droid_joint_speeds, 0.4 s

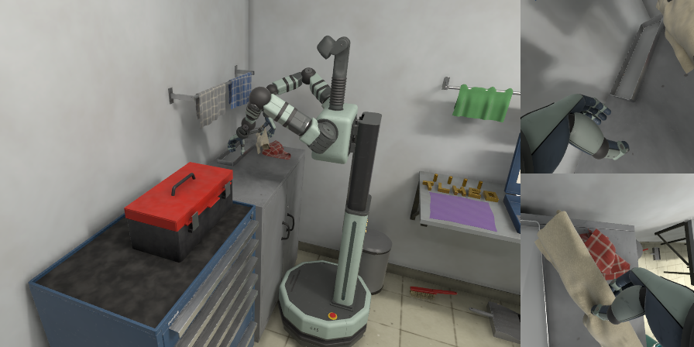R joints 129 38 44 100 66 -31 112, 489 -253 1032, 44 37 -82, -71 -42 -57, 7, tips 13 23 105, 18 44 106, 2 42 107, -10 56 102. L joints 126 15 48 106 34 8 -26, 530 31 1030, -1 0 -100, -91 42 1, 51, tips 13 -8 104, 17 -71 105, 3 -71 105, -11 -71 102. Torso joints 797. Base. Camera -175 1589 1734, 31 -84 -44, -93 -36 2

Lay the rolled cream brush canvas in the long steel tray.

[-0.13, 0.02, 0.12, -0.05, -0.06, 0.10, 0.61, 1.00, 0.000, 0.000, 0.000, 0.000, 0.000, 0.000, 0.000, 0.000, 0.000, 0.000, 0.000, 0.000, 0.00, 0.00, 0.00, 0.00, 0.00, 0.00, 0.00, 0.37, 0.000, 0.000, 0.000, 0.000, 0.000, 0.000, 0.000, 0.000, 0.000, 0.000, 0.000, 0.000, 0.000, 0.000, 0.000, 0.000]
